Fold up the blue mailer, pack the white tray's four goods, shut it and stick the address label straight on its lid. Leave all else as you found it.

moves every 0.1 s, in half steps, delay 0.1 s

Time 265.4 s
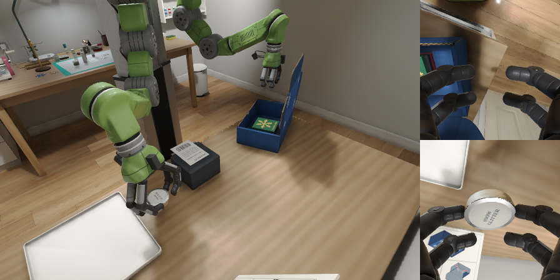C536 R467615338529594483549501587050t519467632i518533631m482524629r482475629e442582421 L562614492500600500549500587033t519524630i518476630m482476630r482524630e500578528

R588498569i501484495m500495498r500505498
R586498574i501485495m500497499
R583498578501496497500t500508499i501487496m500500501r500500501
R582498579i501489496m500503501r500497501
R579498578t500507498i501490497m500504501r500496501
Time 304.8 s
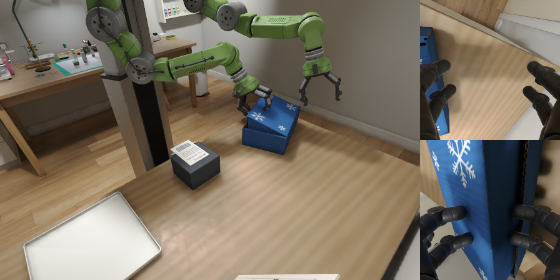C536 R544620448549585480426553543049t519467631i518532631m482531630r482471630e435574457 L600608449526593475586466462094t519554647i518444646m482446647r482555647e521544507

R496500502509496538500t500505498i500494498m500494498r500504499 L478502596509500505500
R495502503511496539500t500503499m500496499 L457514594511500506500
R493504503513498538500t500503500i500496499m500496499 L443522592516502506500
R489508505516500535500m500499500 L441524591516502506500
R489512505514500531500t500497501i500505501m500505501r500496501e535486495 L440526594516500506500e450522540
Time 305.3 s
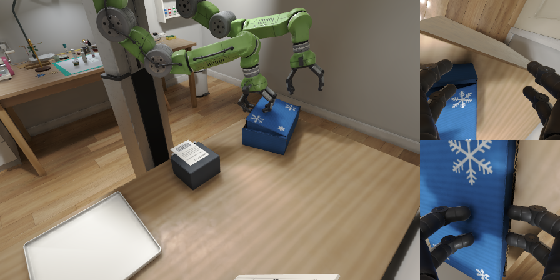C536 R543621449519598490413521544038t519472630i518526629m482526629r482473629e452568456 L592610473522596483587473459093t519554647i518445646m482446647r482555647e512554520

R490516502513500527500r500495502 L445524587514500507500
R494512501508500518500m500504501r500494502e536478492 L464516552e480508518
Rt500498501
L497500499503500501500
R499502498r500497501
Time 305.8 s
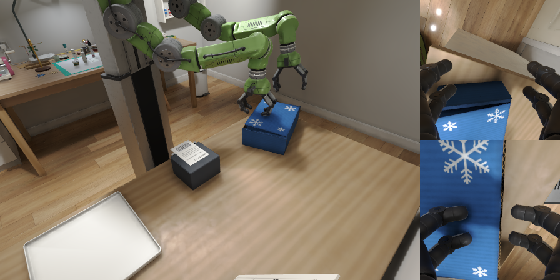C536 R541623450503600498411504545047t519468631i518531630m482531630r482469630e462564455 L584614488519598490588478457093t519554647i518445646m482446647r482555647e502558528

Rt500501500
R498498501
L498498501
hold
Rr500499501
hold
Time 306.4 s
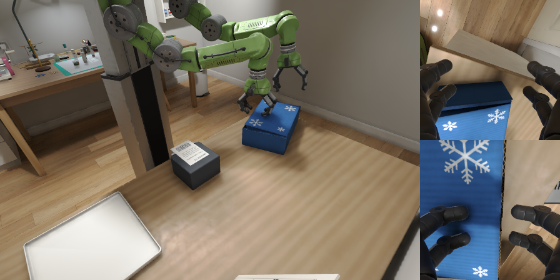C536 R541623450503600498411504545046t519469631i518531630m482531630r482467631e461564455 L583614488519598490588479457093t519554647i518445646m482446647r482555647e502558528

R497502499501500502500r500500501 L496498500
R493508499503500505500 L493498503
R489516501503500507500 L491498504
R491520500r500501501
R496516500r500502500
R496510500
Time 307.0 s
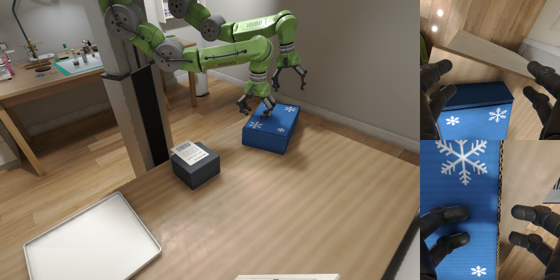C536 R540626450500600500411500545046t519469631i518531630m482531630r482467631e463564454 L583614488519598490588479457093t519554647i518445646m482446647r482555647e501558528

R494498501
R494472501501498502500r500502501
R498446501
R500430500r500501500
R498438501
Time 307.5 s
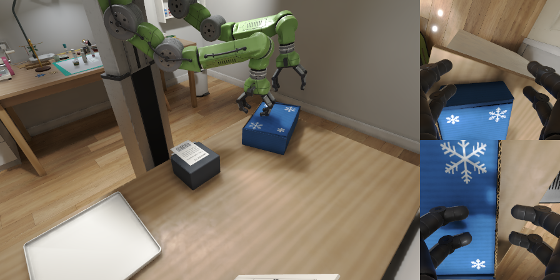C536 R540621450500600500410500544046t519469631i518531630m482531630r482469631e462563454 L583614488519598490588479457093t519554647i518445646m482446647r482555647e502558528

R498464501
R500486500r500499500
hold
hold
hold
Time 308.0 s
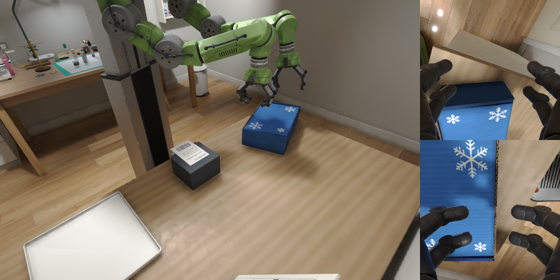C536 R540613450500600500410500544046t519469631i518531630m482531630r482469631e463561454 L582614488519598490588479457093t519554647i518445646m482446647r482555647e501558528

hold
R496498500 L496498500
hold
hold
R497498499
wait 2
Rt500497503i500503504m500503504r500497503
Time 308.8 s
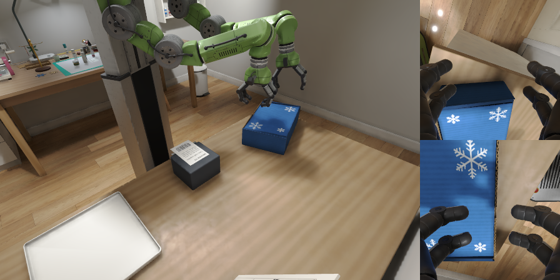C536 R540613450500600500410500544046t519469631i518531630m482531630r482469631e463561454 L582614488519598490588479457093t519554647i518445646m482446647r482555647e501558528

Rt500489510i500513512m500514512r500487511
Rt500473515i500529516m500529516r500471515
Rt500465512i500536511m500536511r500464511
Rt500471505i500523505m500524505r500476505
Rm500510501
Rt500494499i500505500m500505500r500495500
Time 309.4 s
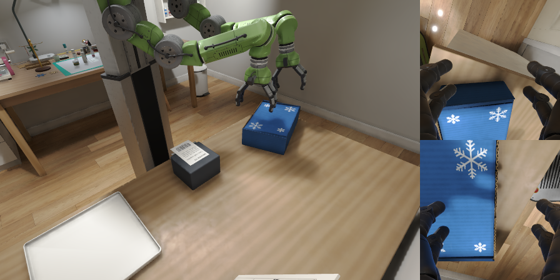C536 R540613450500600500410500544121t519432647i518569647m482569647r482431647e463561454 L582614488519598490588479457093t519554647i518445646m482446647r482555647e501558528

hold
Rt500501500i500500499m500500499r500500499
R504502500495500489500t500510500i500492500m500493500r500508500
R515508500488500475500t500513500i500488500m500489500r500511500
R521512502484500465500t500511500i500489500m500489500r500511500
R521508502483500464500t500507500i500489500m500490500r500511500
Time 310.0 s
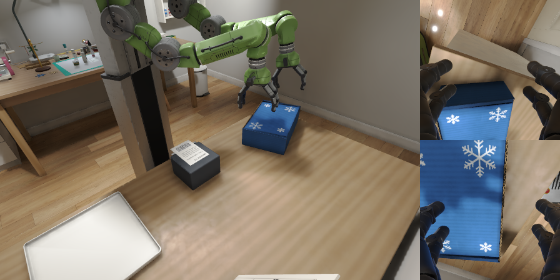C536 R542614450511599495411512544109t519438647i518563647m482564647r482436647e460563455 L582614488519598490588479457093t519554647i518445646m482446647r482555647e501558528

R519502502483500464500t500505500i500489500m500490500r500511500
R519498502483500464500t500505500i500489500m500490500r500511500
R519492502482498462500t500505500i500489500m500490500r500511500
R515488504482498462500t500507500i500489500m500490500r500511500
R513482505482500462500t500508500i500489500m500489500r500511500
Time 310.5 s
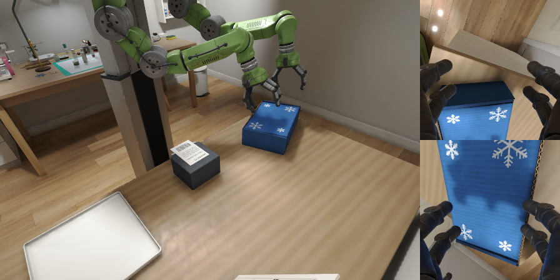C536 R549614450542589480420546539084t519447647i518546647m482549647r482453647e448570457 L582614488519598490588479457093t519554647i518445646m482446647r482555647e501558528

R510478507483500464500t500509500i500488500m500489500r500511500
R506474508481498464500t500508500i500488500m500489500r500512500
R504470509481498463500t500508500i500488500m500488500r500512500
R501466513482500462500t500509500i500487500m500488500r500513500
R500464513483500464500t500512500i500494500m500488500r500506500
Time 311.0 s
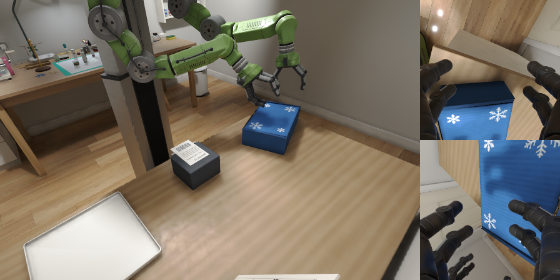C536 R552607452568566468440575528053t519460647i518529647m482532647r482470647e435573458 L582614488519598490588479457093t519554647i518445646m482446647r482555647e501558528

R498472510488498475500t500512500i500494500m500494500r500506500
R497486503494498487500t500513500m500495500r500504500
Rt500503499i500494498m500494498r500506498
Rt500501500i500499500m500498500r500502500
Rt500502500i500499500m500498500r500502500
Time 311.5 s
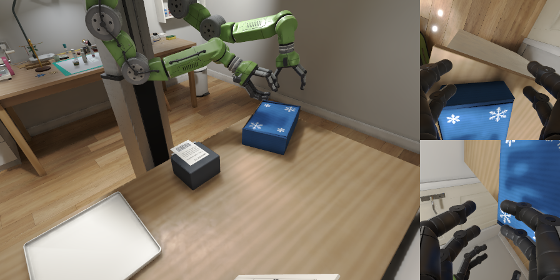C536 R552602453577553464452585523029t519475647i518520646m482520646r482479646e429575458 L582614488519598490588479457093t519554647i518445646m482446647r482555647e501558528

Rt500508498i500493498m500492498r500508498 B496498496
Rt500501500i500501500m500501500r500499500 B488493488
Rt500501500 B477487478
B466481468
B456476459
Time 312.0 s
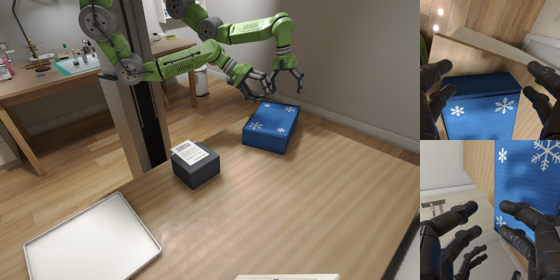C536 R544603447575554461452584525026t519478646i518520646m482520646r482480646e422575457 L575615481517598489586480453093t519554647i518445646m482446647r482555647e496558526

B448472451
B443470447
B442469445
B442470445
R504500502 B445471447
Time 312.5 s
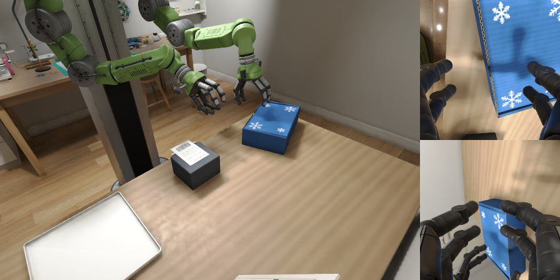C536 R496602428567553448458585533027t519479646i518521646m482521647r482479647e382575460 L534614455516598487576479438093t519554647i518445646m482446647r482555647e468558514

B450473452
B457477459
B466482468
B477487478
B489493489
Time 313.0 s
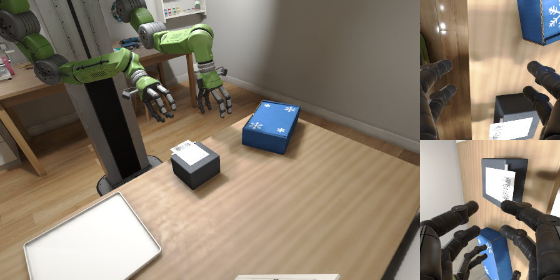C536 R457601419558553438464585539027t519479646i518521646m482521647r482479647e348575468 L498613440514598484565479427093t519554647i518445646m482446647r482555647e440558508

hold
hold
hold
hold
hold
